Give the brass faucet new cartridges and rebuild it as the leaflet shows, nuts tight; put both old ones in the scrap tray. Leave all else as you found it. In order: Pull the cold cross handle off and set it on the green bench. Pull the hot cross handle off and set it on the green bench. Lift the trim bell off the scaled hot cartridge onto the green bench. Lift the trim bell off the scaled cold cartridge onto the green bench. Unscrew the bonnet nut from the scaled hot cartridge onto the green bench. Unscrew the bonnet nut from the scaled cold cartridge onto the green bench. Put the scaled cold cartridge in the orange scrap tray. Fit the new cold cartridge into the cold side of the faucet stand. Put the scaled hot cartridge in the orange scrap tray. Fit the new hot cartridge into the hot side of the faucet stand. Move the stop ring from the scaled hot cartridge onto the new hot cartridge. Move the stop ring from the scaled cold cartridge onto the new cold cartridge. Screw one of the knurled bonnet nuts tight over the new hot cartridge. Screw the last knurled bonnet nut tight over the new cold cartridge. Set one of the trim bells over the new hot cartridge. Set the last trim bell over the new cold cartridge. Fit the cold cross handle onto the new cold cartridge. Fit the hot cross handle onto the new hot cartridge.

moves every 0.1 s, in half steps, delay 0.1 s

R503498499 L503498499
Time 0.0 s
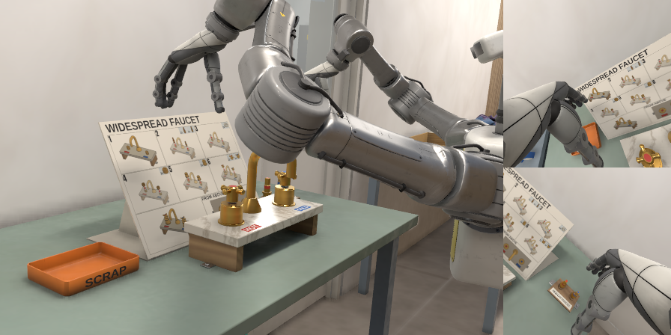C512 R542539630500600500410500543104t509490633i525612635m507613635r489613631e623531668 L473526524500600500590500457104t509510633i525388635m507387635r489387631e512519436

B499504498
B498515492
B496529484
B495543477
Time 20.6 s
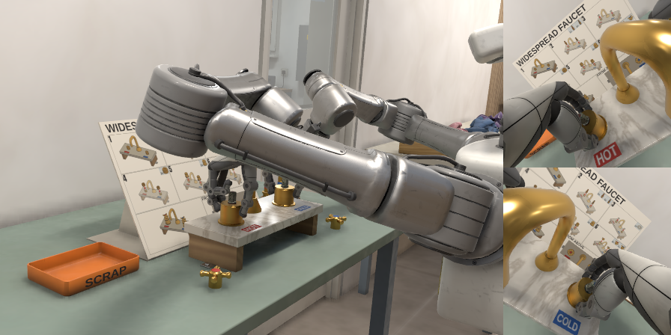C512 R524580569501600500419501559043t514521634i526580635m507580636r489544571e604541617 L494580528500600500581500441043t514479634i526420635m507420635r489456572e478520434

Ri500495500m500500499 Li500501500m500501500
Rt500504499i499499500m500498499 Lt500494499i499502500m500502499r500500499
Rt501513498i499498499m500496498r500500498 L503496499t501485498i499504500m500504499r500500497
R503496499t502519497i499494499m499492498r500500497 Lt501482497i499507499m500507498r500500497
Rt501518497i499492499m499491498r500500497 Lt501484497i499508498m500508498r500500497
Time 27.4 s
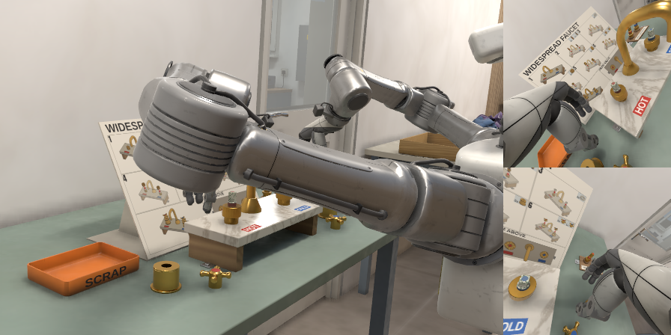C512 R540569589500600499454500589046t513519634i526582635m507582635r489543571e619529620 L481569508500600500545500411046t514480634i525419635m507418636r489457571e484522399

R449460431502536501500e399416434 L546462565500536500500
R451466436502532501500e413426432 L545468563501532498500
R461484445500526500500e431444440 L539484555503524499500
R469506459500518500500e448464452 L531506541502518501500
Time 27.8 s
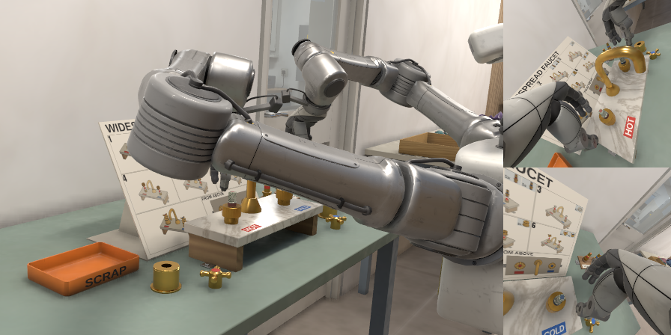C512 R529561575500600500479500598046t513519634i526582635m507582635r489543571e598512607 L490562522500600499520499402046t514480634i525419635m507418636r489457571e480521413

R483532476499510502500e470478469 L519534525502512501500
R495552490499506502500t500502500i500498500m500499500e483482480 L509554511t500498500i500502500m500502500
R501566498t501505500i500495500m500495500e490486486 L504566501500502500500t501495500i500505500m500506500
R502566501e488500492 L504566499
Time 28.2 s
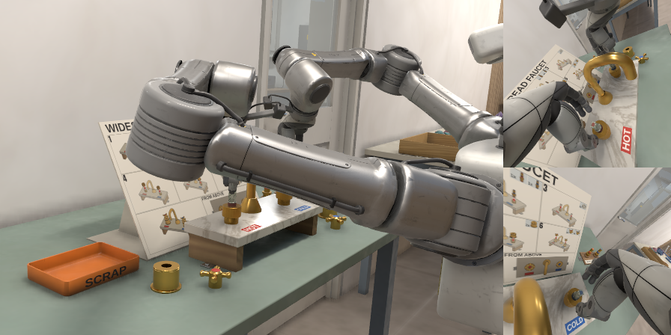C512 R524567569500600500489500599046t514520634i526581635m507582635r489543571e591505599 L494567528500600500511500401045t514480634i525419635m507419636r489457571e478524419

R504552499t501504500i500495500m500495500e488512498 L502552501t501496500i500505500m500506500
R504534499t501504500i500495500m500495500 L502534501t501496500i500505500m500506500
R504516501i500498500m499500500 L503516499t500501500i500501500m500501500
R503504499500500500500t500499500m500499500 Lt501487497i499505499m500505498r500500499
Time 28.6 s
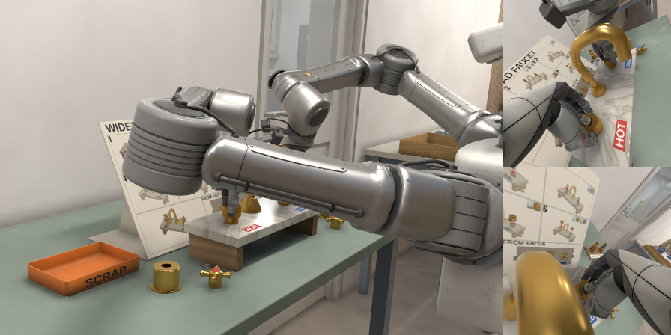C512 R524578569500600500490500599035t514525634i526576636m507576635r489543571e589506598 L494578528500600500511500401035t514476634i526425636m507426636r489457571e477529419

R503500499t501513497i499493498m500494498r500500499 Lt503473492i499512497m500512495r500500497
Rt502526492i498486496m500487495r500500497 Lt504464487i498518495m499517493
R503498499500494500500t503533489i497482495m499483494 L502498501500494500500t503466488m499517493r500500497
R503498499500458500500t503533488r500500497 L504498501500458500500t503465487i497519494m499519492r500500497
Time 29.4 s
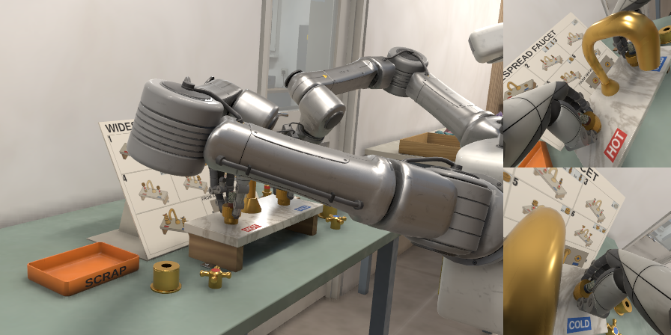C512 R524579569501600500437500577030t515528634i525574635m505574635r489543565e605509608 L494579528501600500563500422031t515473634i526426635m507427635r489457564e478520429

R502498501499382502500t503533487r500501497 L502498501499382502500t503465487
R503500499497388501500t503534487 L502498501497386501500t503464486r500499498
R503500499496392501500t502534487r500501498 L502498501497392501500t503464486e530466615
R500498500497420501500t501518495i499490498m501491497r500501500 L502498501497418501500t501481495i499509498m500509497e536452583
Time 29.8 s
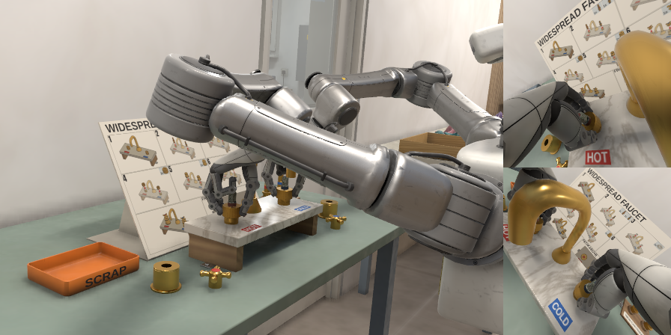C512 R525579569501600501400501508030t515528634i526574635m505574635r489544562e621519617 L494579528501600501600499492031t515473634i526426635m507427635r489455561e482514451

R501498498497460501500t500500499i500500501m500499500r500500501 Lt500499500i500499500m500500501r500501501e528458545
R499500496498514499500t500499500i500501500m500501500 L499498497497512501500t500501500m500499500
R499500496498564499500 L499498497500562500500i500499500
R501500496500596500500i500501499m500501500 L501500498500596500500t500500499m500500499
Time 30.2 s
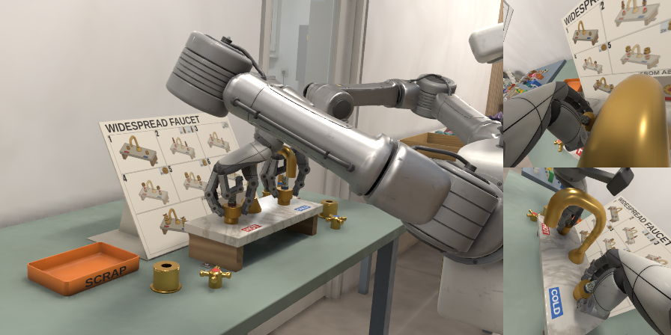C512 R524579569500600500401500486034t515526634i526576636m505576635r489545563e622521618 L494579528500600500599500514034t514475634i526425635m507425636r489456562e485508455

R501496496500610500500t500500499 L502498494500612500500i500499500m500500499
R499496497502616501500t499496500i499504500m499504500e407446449 L501498496500616500500t499503500i500495500m500496500r500500501e481528383
R498496499503618499500t499496500 L501498496503618499500t499504500i500496500m500495500r500500504
R501496498504616499500t500502501i500501500m501500500r500499509 L501498496503616499500t500498501i500504500m500499500r500501509
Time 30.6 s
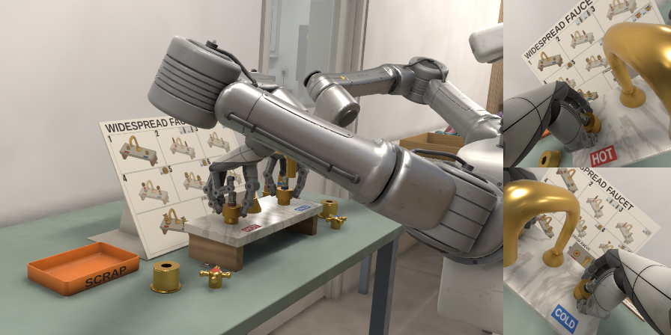C512 R524579569500600499423501563039t514524633i525579635m505579635r489545563e606508608 L494579528500600499577500436040t514477634i526421635m507422635r489456563e480513431

R501498498503614499500m502500500 L501498496503612499500t501495500i500505500m501500500
R501500498503600497500t501504500i501500500 L498498499503598497500t501495500i500505500m501500500
R503498499503562497500t500501500 L497498501505562497500t501495500i499500500m500499500
Rt501514497i499493499m500493498r500500499 Lt500501500i500501500m499500500
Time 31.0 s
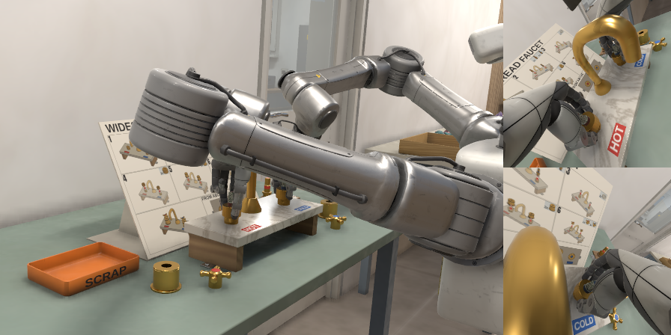C512 R524579569499600499479501598038t514525634i526579635m507580635r489543571e592507601 L494579528499600499521499402036t514474634i526424636m507421635r489457571e478521420

R506498502503506499500t502527492i498486497m500486496r500500497 Lt501486497i499508498m499507498r500499499
Rt504535487i498483496m499483494r500500497e496496494 L504496501t503473492i498515496m499514496r500500497
Rt503534487r500500497 Lt504464487i498519494m499516494r500500497
Rt504535486i498484495m499484494r500500497 L502496501500500500500t503466487i498519494m500513495r500500497
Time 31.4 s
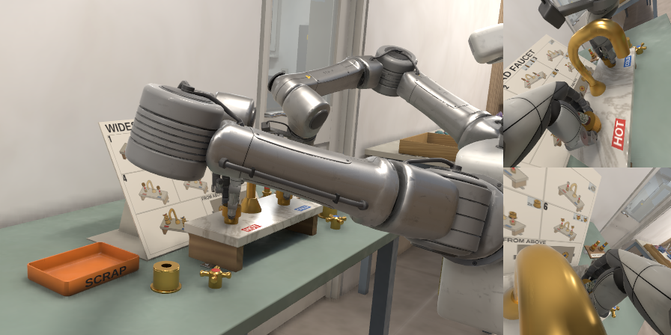C512 R524579569500600500490500599031t515529634i526576635m507576635r489544569e589506598 L494579528500600501511501401032t515473634i526425635m506425634r489456570e478524418

R504498501500490500500t503532488i498485496m500485495r500500497 L504496501500492500500t503470489i498518495m500512496r500500497
R503498503500456500500t502527491i498487497m500487496r500500497 L504498501498456499500t501478494i498513497m500508498r500500497e507464517
R503498503500420500500t502523493i499490498m501489497r500501497 L504498501498420499500t501483496i498511498m500506499r500500497
R503498503497396501500t501521494i499491498m501490497r500501497 L506498502497396501500t501485496m500505499r500499497
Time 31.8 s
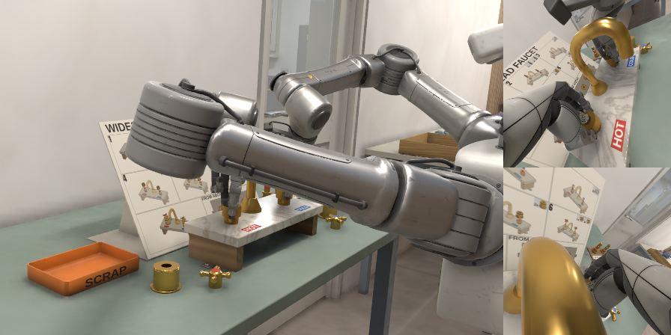C512 R524579569501600500478500597030t515529634i526576635m506576635r489544565e592506599 L494579528501600500522500402031t515472634i527425635m507425634r489457566e479521419

R501498503497388501500t501520494i499491498m500491497r500501497 L503498503499388502500t501483495m500506498r500499497
R501500503497382501500t501519494i499492498 L501498503499382502500t501482495r500499497
R502500501499382502500t501519495i499493499m500492498r500501498e597546552 L501498503499382502500t501481495r500499498e521462624
R502500501497386501500t501518495 L501498503497386501500t501481495r500499499
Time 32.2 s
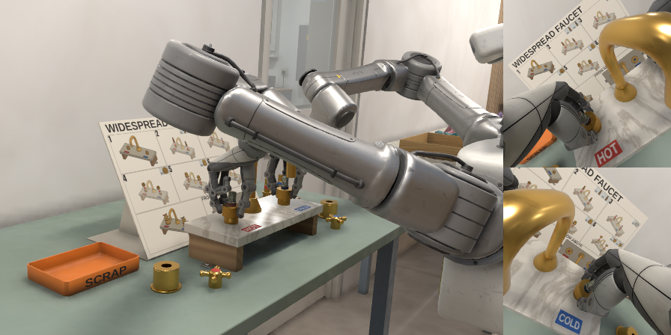C512 R525579569501600500416501555031t515528634i526576635m506576635r489545561e610510611 L494579528501600501584499445032t515473634i526426636m507426634r489456562e481511434

R501498498497392501500t501518495r499502499 L502498501497392501500t501481495m500505499r500498499
R498498499497418503500t500509498i500496499m500496499r500501500 L500498500497418501500t500490498i499505499m500502500r500499500
Rt500499500i500499500m500499500r500499501 Lt500499500i500499500m500500499r500501500
R499500496497512501500i500501500m500501500 L501498498497512501500t500501500m500499500
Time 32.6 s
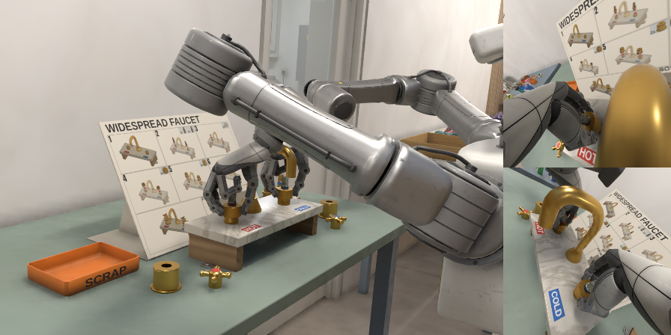C512 R525579569500600501402500482032t515527634i526576635m507576635r489547560e623522618 L494579528500600501598499518033t514474634i526426636m507426634r489454561e486507456

R499500496498560499500 L501498498497560501500i500499500
R501498496500590500500t500501500i500501500m500501500 L501498496498590499500i500499500m500499500
R499496496500608500500t500500499i500501500m500501500e433438460 L500498494500608500500t500501500i500499500e479516395
R499496496502616501500t500498500i500502500m500502500 L500500494502616501500t500502500i500497500m500497500
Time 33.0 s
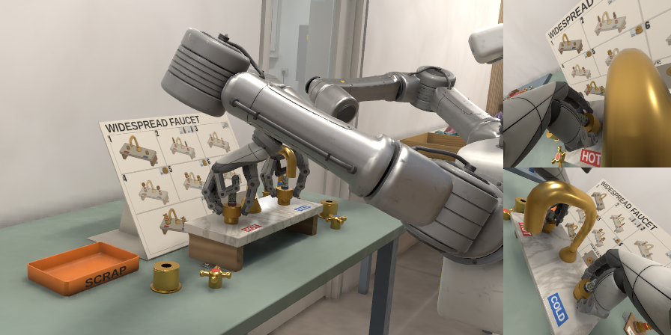C512 R525579569500600499401501516035t515526634i526578635m507578635r489545561e620516616 L494579529500600500599500484036t514476634i526425636m507424634r489455561e484508448

R499496497503618499500i500502500 L499500496503618499500t500503500
R499498497503616499500i500497500m500497500r500498510 L501500496501616498500t501497500i499504500m500501501r500501511
R498498499503610499500i500495500m500495500e394480437 L501500498501610498500t501494500i499506500m500503501
R501498498505600497500i500495500m500495500 L501498498503600499500i500506500m500504501
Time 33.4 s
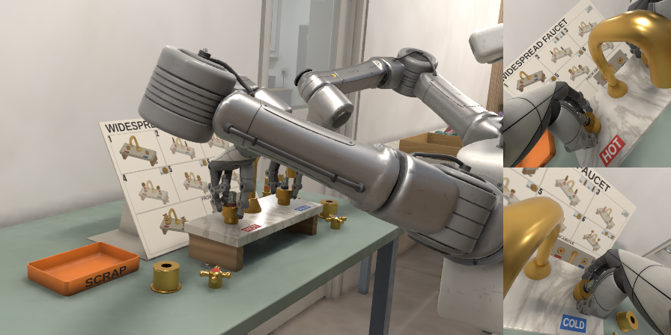C512 R524579569499600498453501588037t514524634i526577635m507577635r489543567e597506603 L494579528499600498547499412037t514476634i526424636m507422635r489457567e479517423

R504498499503568497500i500495500m501500500 L500496500505566497500t500499500i500501499m500505500r500500502
R505498497503524499500i499498500m500501500 L500498500505522497500t500498500i500504499m500501500
R506498500501470498500t500506499i499497499m500496499 L504498499501468498500t501492498i499507498m500502498r500500499
R506498500501426498500t501512498i499495499m499493498r500500497 L507500498499426497500t502484496i499510498m500504498r500500497e512450529
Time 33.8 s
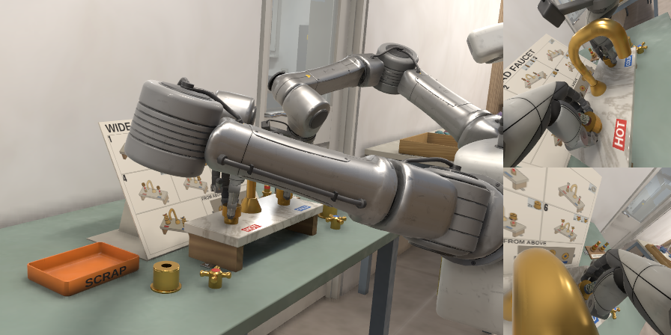C512 R524579569500600500486500599036t514524634i526575636m507577636r489543571e592505599 L494579528500600500514500401034t514475635i526425636m507425636r489456571e479521419

R504498499500400500500t501517496i499491498m500490497 L506498500500400500500t502481495i498512497m500507497r500500497
R504498499499388502500t501516496r500500497 L504496501499388502500t501483496r500500497
R504498499497382501500t501516496i499490497m500490497r500500497e605534559 L503496503499384502500t501483496i498513497r500500497
R504498499498380499500t501515496r500500497 L503498503499382502500t501483496m500507498r500500497
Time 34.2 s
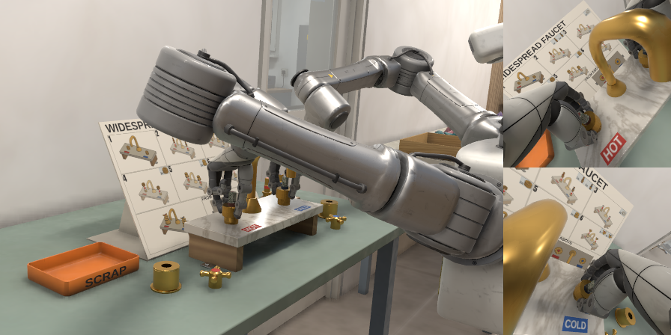C512 R524579569501600500433500574032t515527634i526574636m507575635r489543568e604507607 L494579528501600500568499427032t515473634i526425636m507426635r489456568e481512428

R503498499497384501500t501515497r500500497 L502496501499384502500t502482495i498511497r500500497e523470623
R503498499497390501500t501515497i498490498r500501497 L502496501497390501500t502482496m500505499r500499497
R503498499497410503500t500509498i499494499m500494498r500500499 L502496501497410503500t501489498i499506499m500503499r500500499
R500498500497450503500t500502500i500499500m500499500r500500501 L502498501497452501500t500498500i500501500m500501500r500500501
